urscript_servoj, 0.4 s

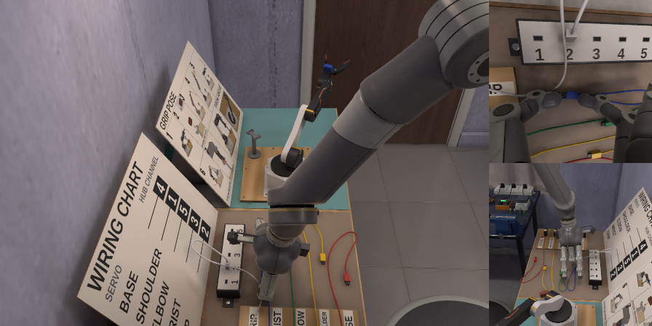R joints -46 53 -15 102 -4 20 104, 573 276 9, 24 -7 -97, 28 -95 14, 24, tips 0 -26 158, 30 124 158, 0 22 160, -30 125 157. Torso joints 872. Camera 322 830 888, 34 -66 -66, -91 -42 -5
servoj([-0.7955, 0.9291, -0.2637, 1.7827, -0.0614, 0.3450, 1.8106])
rq_move(214)
set_thumb([0.000, -0.026, 0.158])
set_index([0.030, 0.124, 0.158])
set_middle([0.000, 0.022, 0.160])
set_ring([-0.030, 0.125, 0.157])
set_torso([0.872])

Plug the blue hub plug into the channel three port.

servoj([-0.7966, 0.9329, -0.2673, 1.7815, -0.0617, 0.3453, 1.8126])
rq_move(223)
set_thumb([0.000, -0.028, 0.158])
set_index([0.030, 0.125, 0.157])
set_middle([0.000, 0.014, 0.160])
